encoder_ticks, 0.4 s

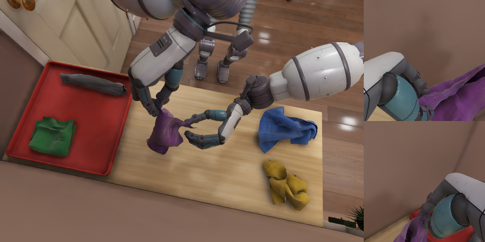R joints 113 42 -66 106 38 -115 109, 819 -240 336, 33 2 -94, 47 -87 14, 0, tips 19 61 149, 31 70 156, 5 63 154. L joints 125 26 -125 100 144 35 38, 813 -153 150, 13 -97 -21, -99 -14 1, 19, tips 22 -38 153, 30 -76 155, 6 -78 154. Torso joints 400. Base. Camera 980 -177 765, -29 -1 -96, -14 99 3
3333,2527,1302,3259,2482,737,3283,0,19,61,149,31,70,156,5,63,154,3468,2341,631,3181,3692,2441,2481,19,22,-38,153,30,-76,155,6,-78,154,400,0,0,2048

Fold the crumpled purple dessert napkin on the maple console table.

3333,2527,1302,3259,2482,737,3284,0,25,83,138,29,44,144,7,54,149,3468,2341,631,3181,3692,2441,2482,6,21,-44,153,30,-66,155,6,-71,154,400,0,0,2048
